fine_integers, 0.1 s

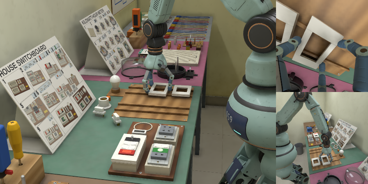R 247 -364 24, 0 -1 -100, 91 -42 1, 84, tips 0 -59 146, 39 25 146, -39 23 146. Base. Camera 613 1020 611, -19 -90 -39, -98 22 -3
24720,-36418,2405,26411,16853,-8,8446,0,-5924,14640,3925,2453,14586,-3885,2303,14639,0,0,0

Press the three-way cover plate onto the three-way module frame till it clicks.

24759,-36326,3805,26407,16856,1,6948,0,-4540,14679,3110,1205,14389,-3492,1899,14582,-2,11,0
